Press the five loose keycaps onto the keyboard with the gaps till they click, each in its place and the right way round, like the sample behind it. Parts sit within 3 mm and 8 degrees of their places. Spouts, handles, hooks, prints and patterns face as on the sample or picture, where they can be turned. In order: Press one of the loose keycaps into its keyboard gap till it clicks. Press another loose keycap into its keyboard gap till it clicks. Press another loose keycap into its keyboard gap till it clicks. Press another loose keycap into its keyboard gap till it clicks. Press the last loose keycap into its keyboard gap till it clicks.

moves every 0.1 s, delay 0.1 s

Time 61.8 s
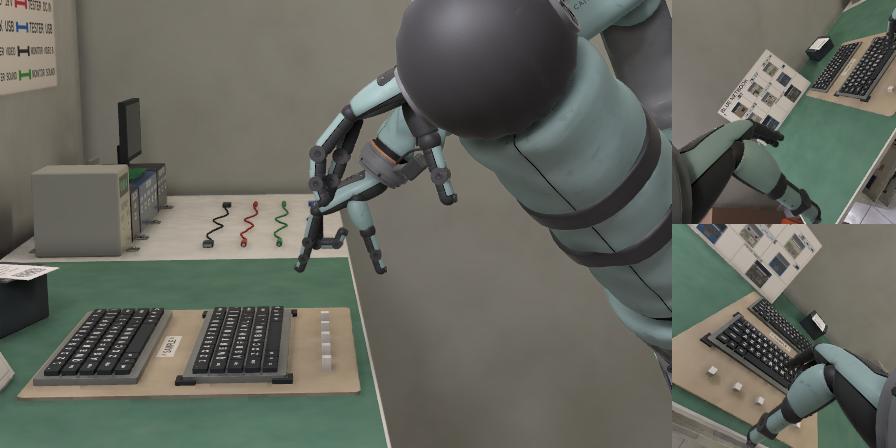C509 R502561555500600500402500518058t513490603i513586605m505536563e575510607 L511527463500600500598500482081t513510603i518411604m503410605e521498387

done
